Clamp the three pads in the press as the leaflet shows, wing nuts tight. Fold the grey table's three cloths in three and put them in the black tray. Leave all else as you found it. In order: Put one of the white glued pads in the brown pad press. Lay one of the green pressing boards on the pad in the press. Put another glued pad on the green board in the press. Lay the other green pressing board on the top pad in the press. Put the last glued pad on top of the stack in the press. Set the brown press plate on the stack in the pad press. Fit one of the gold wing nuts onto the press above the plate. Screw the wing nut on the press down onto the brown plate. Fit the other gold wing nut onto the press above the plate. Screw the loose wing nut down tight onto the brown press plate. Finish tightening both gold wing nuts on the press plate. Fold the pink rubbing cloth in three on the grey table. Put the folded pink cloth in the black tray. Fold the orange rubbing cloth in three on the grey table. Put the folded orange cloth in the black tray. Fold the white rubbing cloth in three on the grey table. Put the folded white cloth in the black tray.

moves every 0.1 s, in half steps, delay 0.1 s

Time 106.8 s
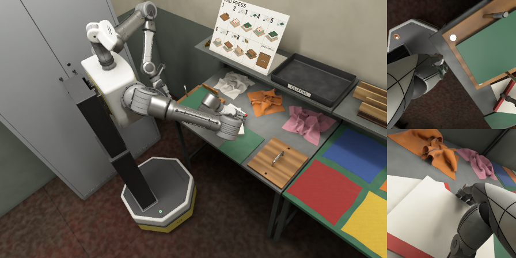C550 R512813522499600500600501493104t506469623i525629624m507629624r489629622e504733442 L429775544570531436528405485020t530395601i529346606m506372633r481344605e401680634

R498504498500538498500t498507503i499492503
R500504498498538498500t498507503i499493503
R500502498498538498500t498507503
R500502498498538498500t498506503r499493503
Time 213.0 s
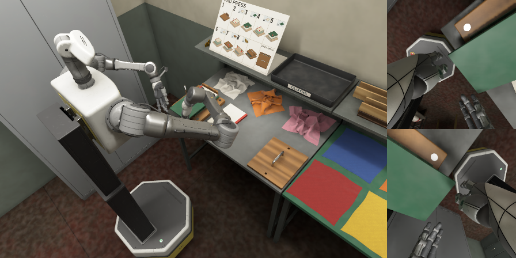C550 R434778529428531562504591459021t530604601i528655604m506628633r481655607e500726430 L425778538561531427540408494021t530395601i529345605m506372633r481343605e320722580

R484500510 L511500484
hold
hold
hold
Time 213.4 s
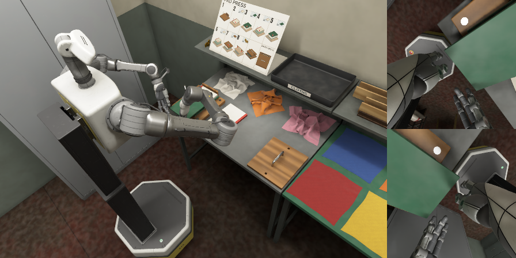C550 R432778531428531562504591459021t530604601i528655604m506628633r481655607e499726432 L427778536561531427540408494021t530395601i529345605m506372633r481343605e322723579

R500498498r500501498
hold
R504498501 L502498500
R509498508 L509498508
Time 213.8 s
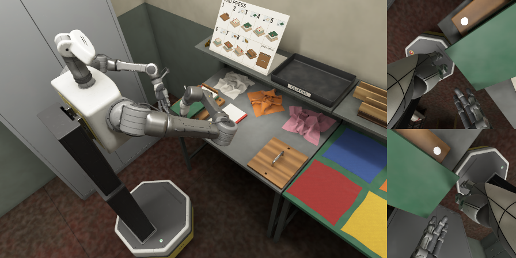C550 R433778531428531562504591459021t530604601i528655604m506628633r481653609e499726432 L427778536561531427540408494021t530395601i529345605m506372633r481343605e322723579

R516498513 L516498515
R521498518 L521498518
R525498520 L523498518
R525498520 L525498520
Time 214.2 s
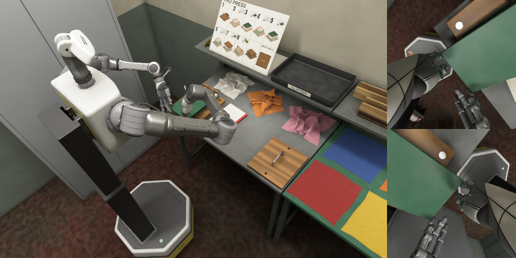C550 R436778534427531561504591459021t530604601i528655604m506628633r481653610e499726433 L430778539561531427540408494021t530395601i529345605m506372633r481343605e325723580

R523498520i501500500 L525500520
R523498520 L525498520
R523498520 L523498520
R521500518 L521498520
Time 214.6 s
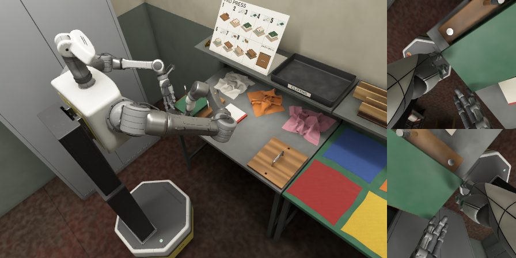C550 R441778539427531561504591459021t530604601i529655604m506628633r481653610e498725436 L436778544560531427540408494021t530395601i529345605m506372633r481343605e329723580

R519500517 L519498517
R520498515 L518498515
R516496513 L516498513
R514498511 L514498511
